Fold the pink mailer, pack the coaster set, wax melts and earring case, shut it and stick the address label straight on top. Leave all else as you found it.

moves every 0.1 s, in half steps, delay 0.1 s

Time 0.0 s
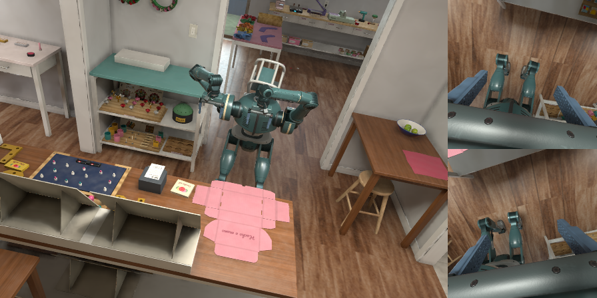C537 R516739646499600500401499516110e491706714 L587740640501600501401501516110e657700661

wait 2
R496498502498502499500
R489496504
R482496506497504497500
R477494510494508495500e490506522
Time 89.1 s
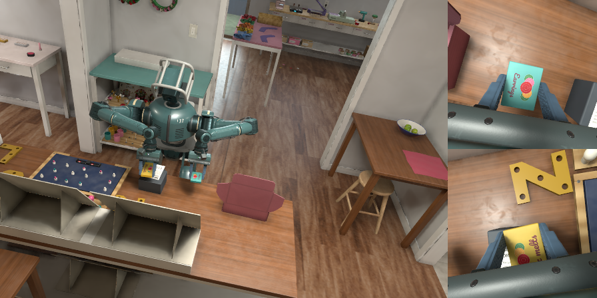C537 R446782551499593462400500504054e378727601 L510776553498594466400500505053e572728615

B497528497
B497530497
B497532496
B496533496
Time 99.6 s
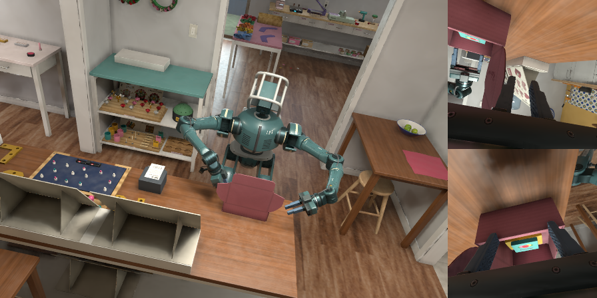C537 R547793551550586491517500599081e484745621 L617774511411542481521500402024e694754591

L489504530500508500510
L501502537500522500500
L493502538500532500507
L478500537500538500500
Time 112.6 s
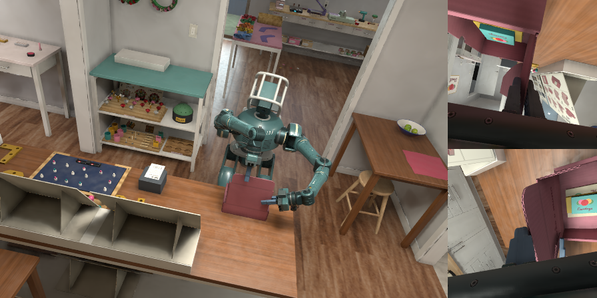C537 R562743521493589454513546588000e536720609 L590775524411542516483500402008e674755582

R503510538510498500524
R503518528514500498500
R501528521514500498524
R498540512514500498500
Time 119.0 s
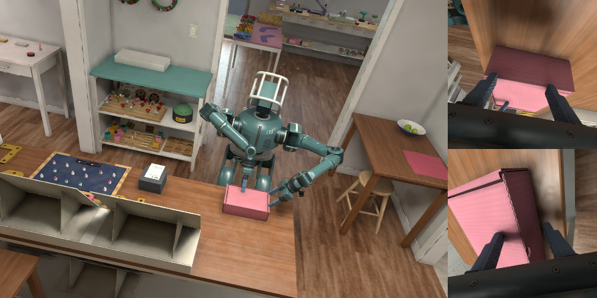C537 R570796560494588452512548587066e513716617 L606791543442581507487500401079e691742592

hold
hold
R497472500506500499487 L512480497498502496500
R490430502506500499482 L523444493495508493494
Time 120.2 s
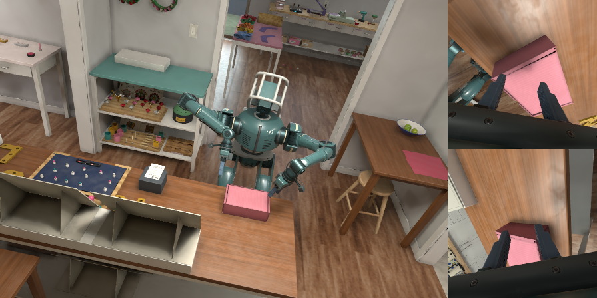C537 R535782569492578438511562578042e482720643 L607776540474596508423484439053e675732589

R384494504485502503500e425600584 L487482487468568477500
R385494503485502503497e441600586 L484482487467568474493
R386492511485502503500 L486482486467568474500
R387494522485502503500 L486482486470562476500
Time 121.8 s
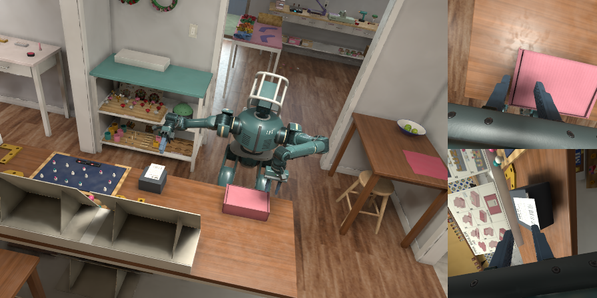C537 R456776595488547412507588546031e474795702 L602770535498598483401500512040e663726589

hold
hold
R499540476494500501500
R495574452489500501494e515522507
R492570437490500502500e499504494
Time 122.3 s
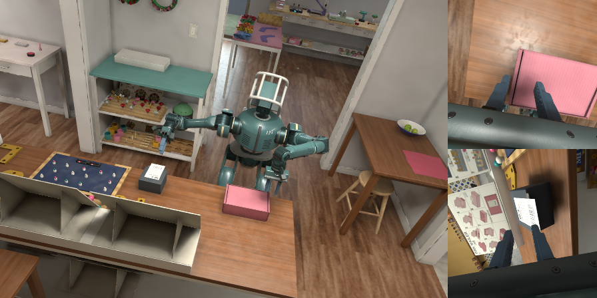C537 R456779593487545412507589545031e474796702 L602770535498598483401500512040e663726589

R491542434493500502480e478470485
R495518455e477466487
R497500482498500499484
R500472497497500500500
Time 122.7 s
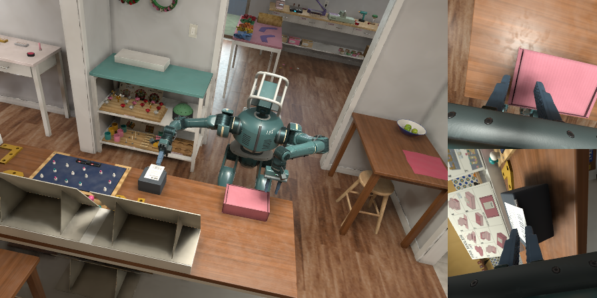C537 R455789582487541410506591540008e472793701 L602770536498598483401500512040e663726589

R506444512493500502500
R517424527496500502500e500500497
R530420529503500500500
R562442506506500499500
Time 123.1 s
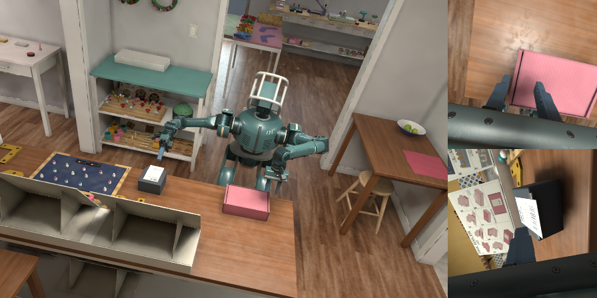C537 R456779584487538409505592538000e472792700 L602770535498598483401500512040e663726589

R590474480507500498500e476458473
R602492459508500499500e468444457
R601496448507498498500e466426447
R596498438506498499500e466404437
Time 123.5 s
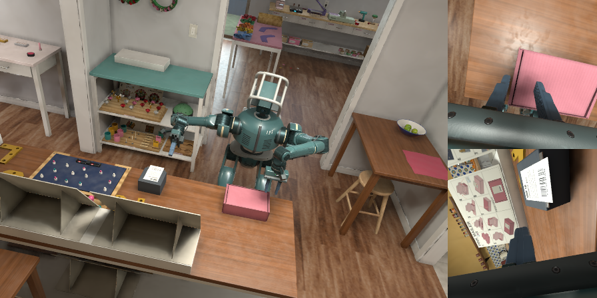C537 R473771581487543411506590543000e467784694 L602770535498599483401500512040e663726589

R592498433e473390425
R595500433501498498500
R598500438
R601502445
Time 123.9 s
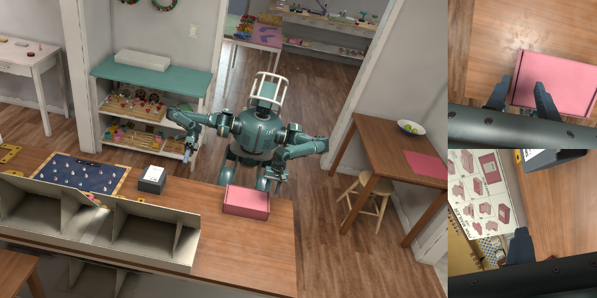C537 R493771568488546412506589546000e461761678 L602770535498599483401500512040e663726589

R603502452497498500500
R607500460496498499500
R610502468494500498500
R612502475493500499500e555442396
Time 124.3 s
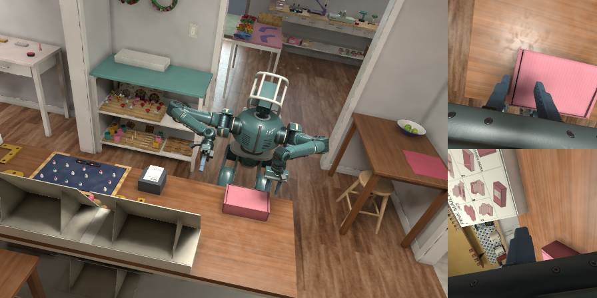C537 R515771557488545411505589545000e466742656 L602770535498598483401500512040e663726589

R613504483492498501500e564448400
R613504493489498501500e573458402
R612506500487498500500e581470406
R613506506487498500500e594468411
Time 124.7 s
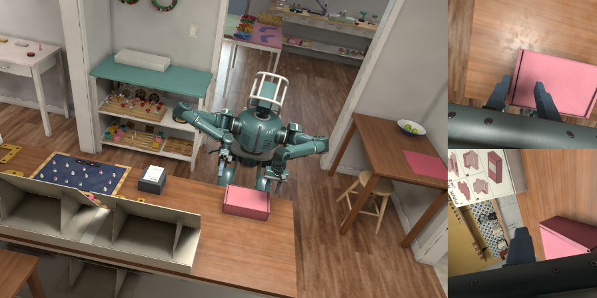C537 R539772554488539409505592539000e480731634 L602770535498599483401500512040e663726589

R612506508484500500500e606472416
R610506494483500502500e613486419
R602508479486498502500e606502431
R565504483492498501500
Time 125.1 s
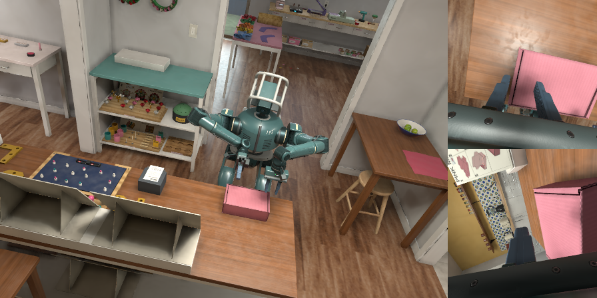C537 R563773554488528405504596528000e502726616 L602770535498599483401500512040e663726589

hold
hold
hold
hold
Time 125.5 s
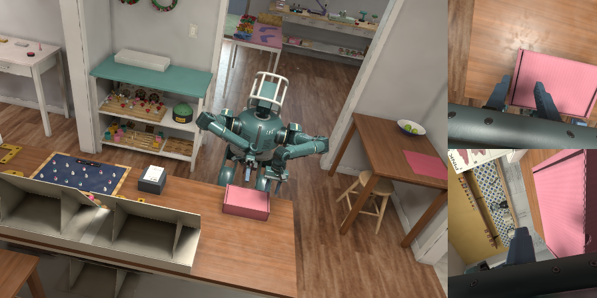C537 R571773552489525404503597524000e510726611 L602770535498598483401500512040e663726589

R500500500
R477500507500500500510
R435502517503500500506
R403502515506500499507
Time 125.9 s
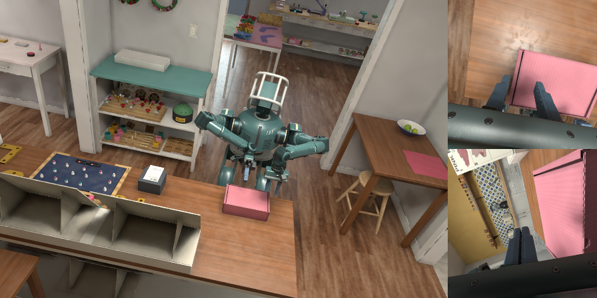C537 R565773553489526404503597525002e504727614 L603770535498599483401500512040e663726589

R394502495506502499500e403510566
R394502479507502501503e410514571
R393502481507502501500e415520578
R391502489506502499500e417528585
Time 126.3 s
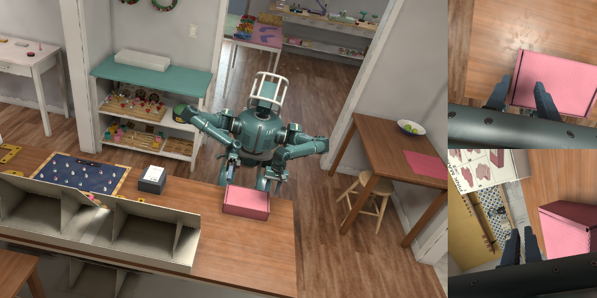C537 R545774551488530405504595530009e488729625 L602770535498599483401500512040e663726589

R392502498506500499500e420546590
R391500508506500499505e424564595
R391502518506502499500e431576599
R393502525
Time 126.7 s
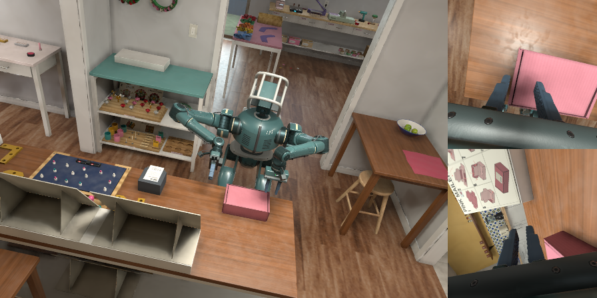C537 R522774552488534407504594534014e471738644 L602770535498599483401500512040e663726589

R395502531504502501500
R398502541506500499504
R402502549506500499500
R405502557506502499503
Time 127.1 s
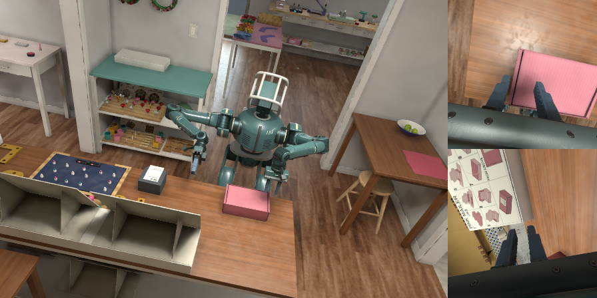C537 R500775560488537408505593537018e462754667 L602770535498599483401500512040e663726589

R410502564507502501500
R415504570507500501503
R423504577507500501500
R425504578507502501503e532574575
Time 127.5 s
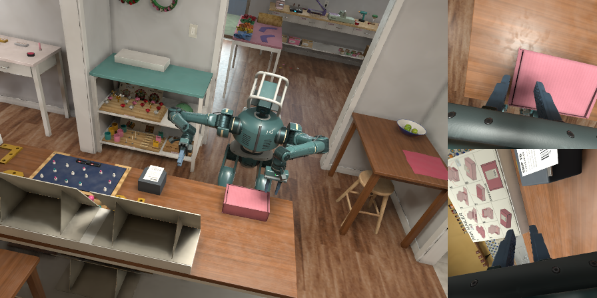C537 R481775574488541410506591541024e463771689 L602770535498599483401500512040e663726589

R421504573507502501500e534560560
R411504560507500501503e528540545
R403504548508500499500e519524528
R422502530
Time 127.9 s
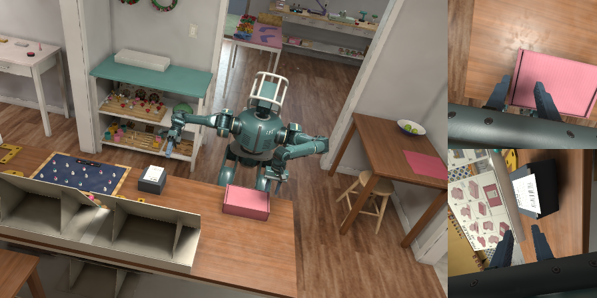C537 R464776588488545412506589545030e470784703 L602770535498599483401500512040e663726589

R462500513
hold
hold
hold
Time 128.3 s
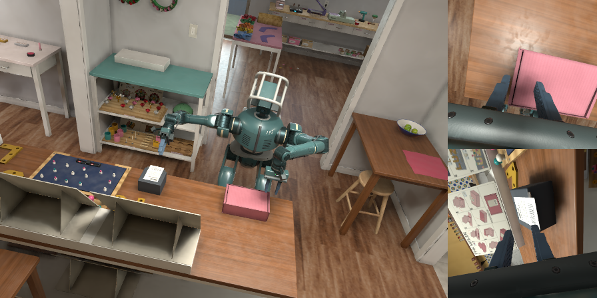C537 R456776591488547412507588546030e471785704 L602770535498599483401500512040e663726589

R497538488496500502500
R496570473490500502500e513518513
R495568465489500501500
R493544461
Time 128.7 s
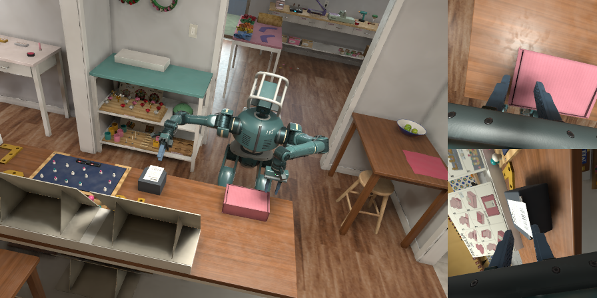C537 R455786587487543411506590542030e472787706 L602770535498599483401500512040e663726589

R494524457497500500500
R495510458500500500496
R497502472500500500500
R497498488500500500485
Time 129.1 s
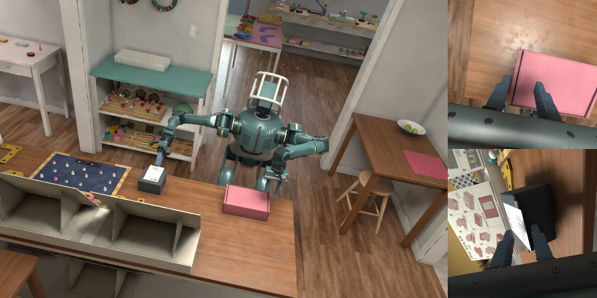C537 R454790578487541410506591541026e469784702 L602770535498599483401500512040e663726589

R498494496e498504493
R500490497
R500492497
hold
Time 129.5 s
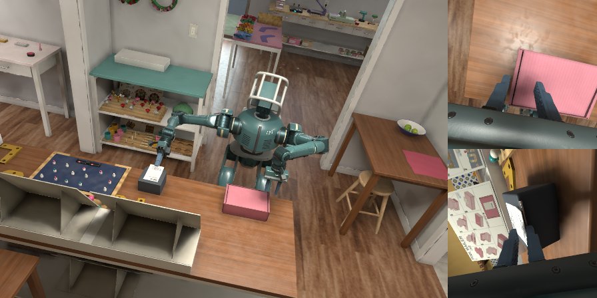C537 R454789577487541410506591541015e468783700 L602770535498599483401500512040e663726589

hold
R500500500500500500486
hold
hold
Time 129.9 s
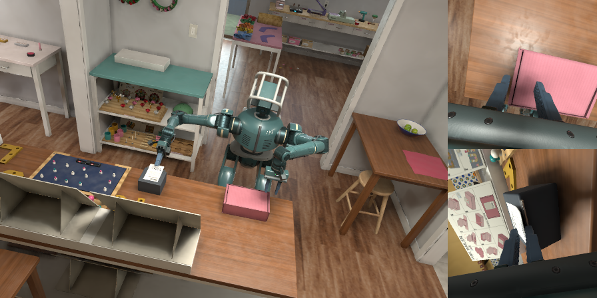C537 R454789577487541410506591541008e468783699 L602770535498599483401500512040e663726589

hold
hold
hold
R502498501
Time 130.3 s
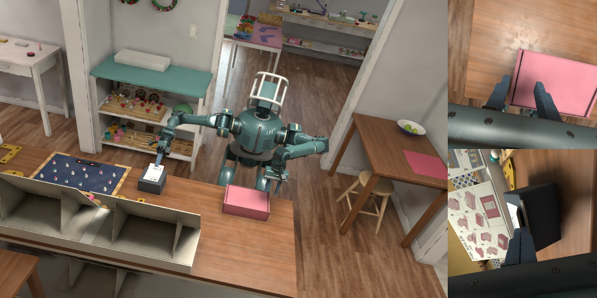C537 R454789577487541410506591541000e468783699 L602770535498599483401500512040e663726589

R501480506494500501500
R504458511492500501500
R518430519492500501500
R533418519493500502500e501506498
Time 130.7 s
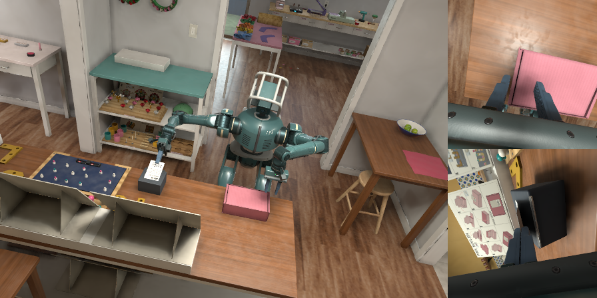C537 R455782579487537408505593537000e469784700 L602770535498599483401500512040e663726589

R564442503500500500500e493494484
R592472484507500498500e482474468
R605492471510498498500
R606496467508498499500
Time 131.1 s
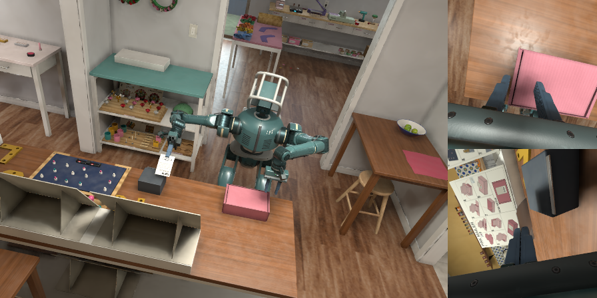C537 R470772578487539409506592538000e467782697 L602770535498599483401500512040e663726589

R602498456508498499500
R599496444508498499500
R597498440
R598498445503498500500
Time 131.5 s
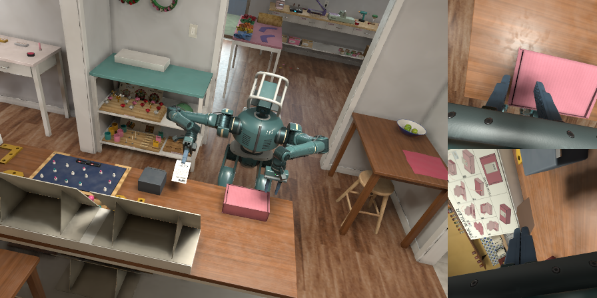C537 R491771568489545411505590544000e462766683 L602770535498599483401500512040e663726589

R603500452501498498500e512412399
R603500457e523416398
R606500464498500499500e533426398
R609502470496498499500e544436397
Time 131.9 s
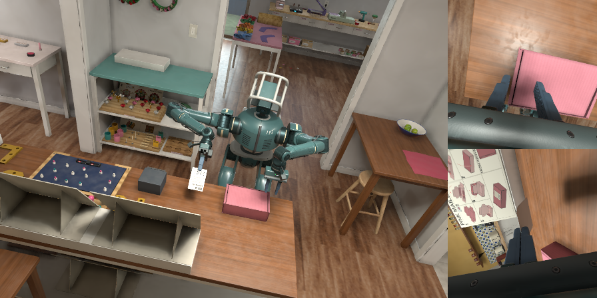C537 R513771558489545412505589545000e464747661 L602770535498598483401500512040e663726589

R611502476493498499500e553444399
R612502485492498501500e562454401
R612504492490498500500e569464404
R611504499487498500500e578470406
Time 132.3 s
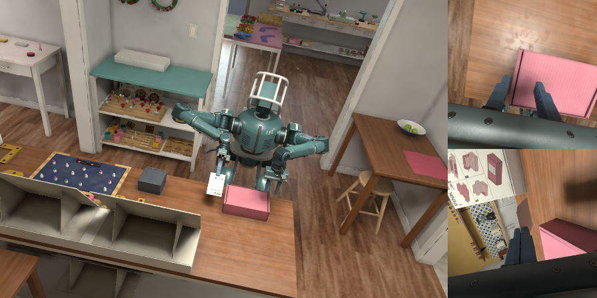C537 R536771554489541409504591541000e475735639 L602770535498599483401500512040e663726589

R611504502484498500500e589478408
R611506502484498500500e600486411
R610506491484498500500e608496417
R602506482483498502500e606504429
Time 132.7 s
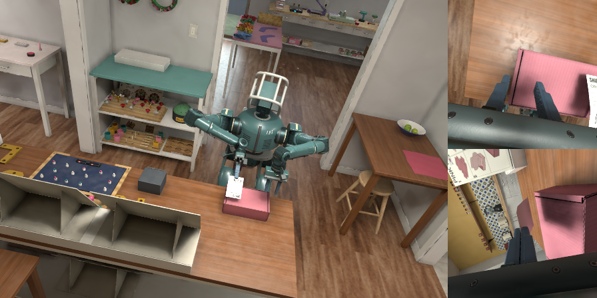C537 R560772554490530405503595530000e494730619 L602770535498599483401500512040e663726589

R564504484
R522502495
hold
hold
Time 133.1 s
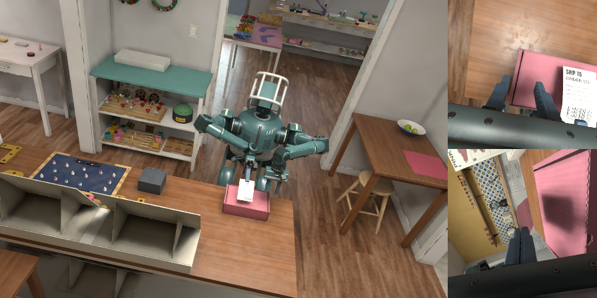C537 R571773551490524404503597524000e508730610 L602770535498599483401500512040e663726589

R500524503496502499500 L454510497
R501548506492502501500 L406520496
R499552507494502501500 L381528495500500500500
R501540511 L388530495
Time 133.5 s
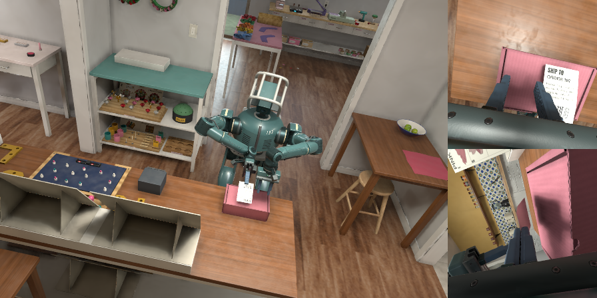C537 R571780552489521403502598521000e510733607 L590773535498599483401501512040e654727587

R503530512 L410550497
R501528508 L433572497e440534495
R500522503 L464576497e472528493
R500512503500500500510 L488560498
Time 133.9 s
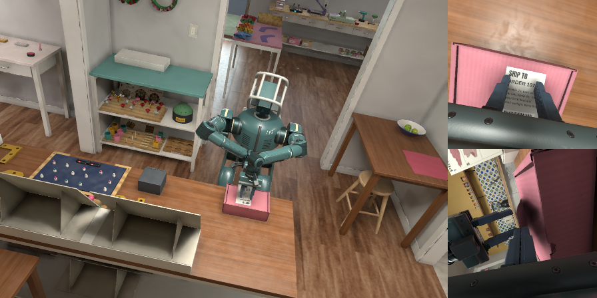C537 R572786554489521403503598521000e512738604 L572785534499598483401501512040e635734586

R502506501 L500534500
L503512500
hold
R499500504
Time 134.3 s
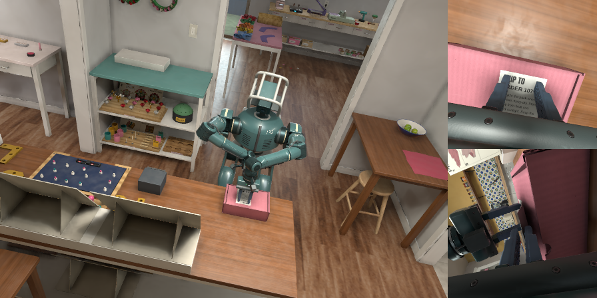C537 R572787554489521403502598520010e513739604 L572790534498598482401500512040e635736585

R503496531e519472505 L500508500
R506494559e539448508 L500506500
R505500568e549446509 L500494500502500501500
R498508557e548456508 L502482507
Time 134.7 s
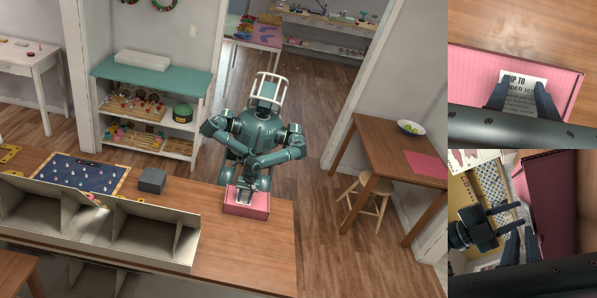C537 R573786563489521403502598520010e517733605 L572790534498598482401501512040e635736585

R497508533e530478504 L506482538510500500500
Re512492502 L509496566517500498500
R500500500 L506518551514500498500
R500500500 L504528521
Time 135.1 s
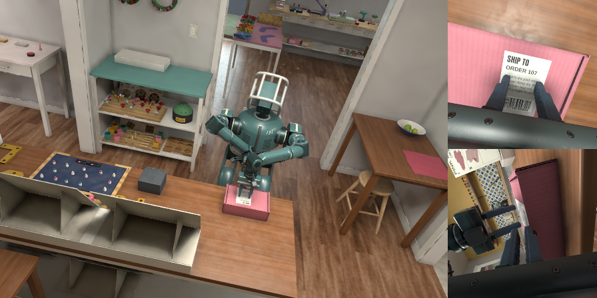C537 R572787568489521403503598520010e523728606 L573788542499599490401500512040e638734585

L502506504
L501480506503500500500
L502480535508500499500
L507496562515500497500
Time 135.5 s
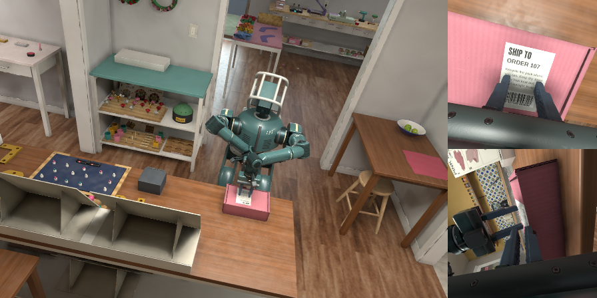C537 R572788569489521403503598521010e523727606 L573788545499600493401500511040e639734585

L507518549512500497500
L502528520
L500522503
L500510500
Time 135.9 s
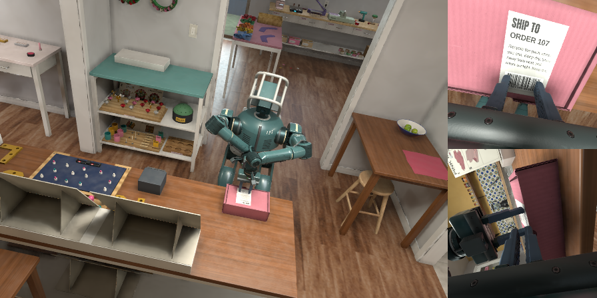C537 R572787569489521403503598521010e523727606 L574791553500600499401501512040e642734585

L500510500502500501500
hold
L500506500
L500486500
R500494500503500500509 L504462498
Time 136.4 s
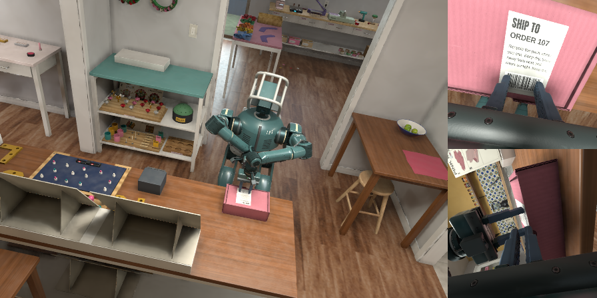C537 R572787569489521403503598521010e523727606 L574791553500600499401500512040e642734584

R502462504520500498500 L523440493
R504426508538500497515 L547436486e534468512
R507408511547500496500 L570442479500500500500
R508414512542498495500 L584454475
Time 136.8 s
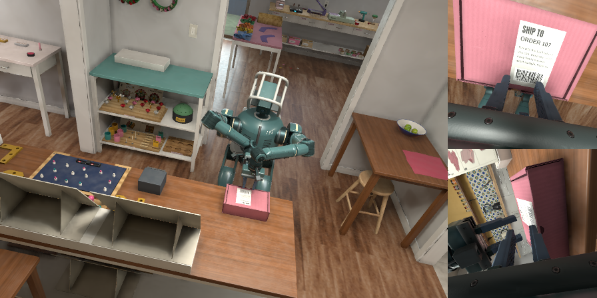C537 R572780569489534407504594534028e516721612 L579781552500600500401500512040e646730586

R505446509527498496500 L591462473
L592462471
R500500500 L591462473
L584464475e548488513
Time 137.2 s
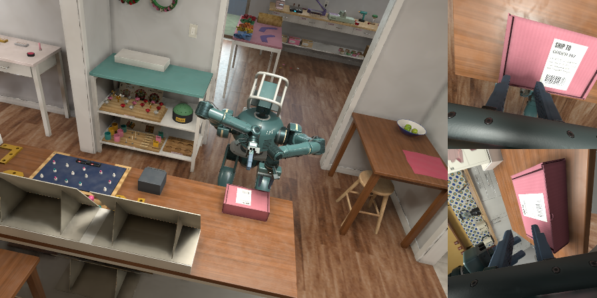C537 R574767571491553416506585553031e507716620 L598772546500600500401500512040e660727588

L554478484
hold
hold
hold
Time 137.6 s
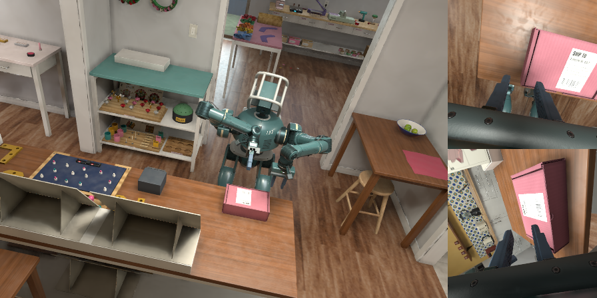C537 R574768571491553416506585552031e508716620 L610766543499600500401499512040e667726590

L500500500
hold
hold
hold
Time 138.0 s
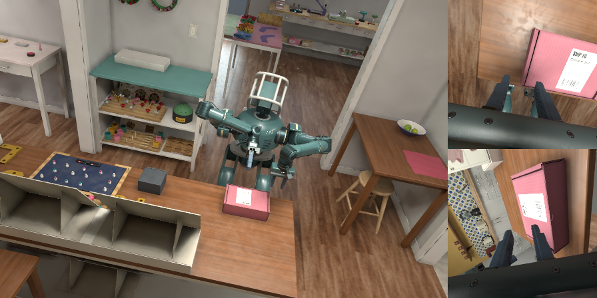C537 R574768571490553416506585552031e508716620 L610767543500600500401500512040e667726590

hold
hold
hold
hold
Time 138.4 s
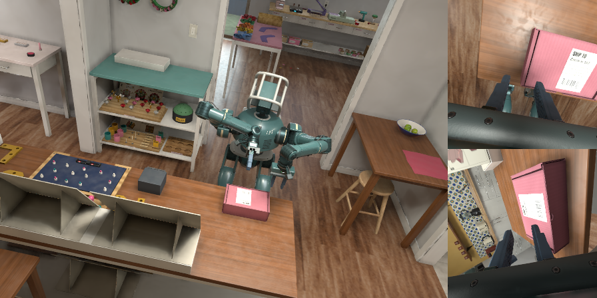C537 R574768571490553416506585552031e508716620 L610767543500600500401500512040e667726590

done
